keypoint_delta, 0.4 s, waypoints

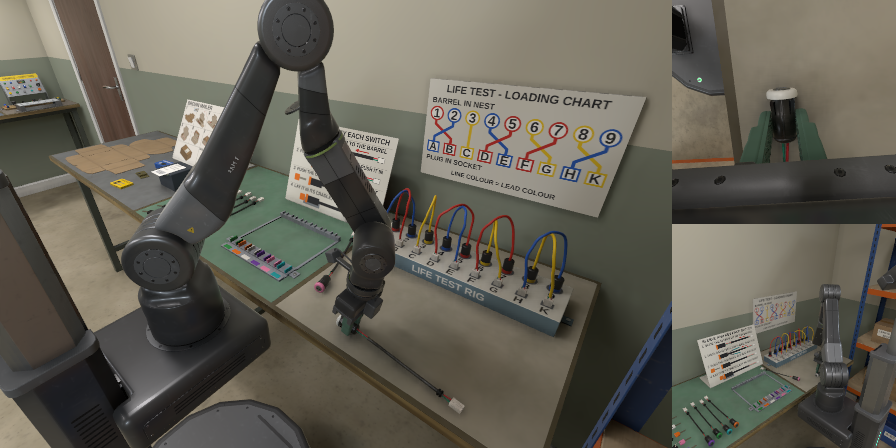R 20 581 555, -18 97 14, 63 0 78, 22. Base. Camera 605, -1 51 86, 100 2 0

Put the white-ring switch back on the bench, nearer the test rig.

R474413535593499443569499405 B500500500
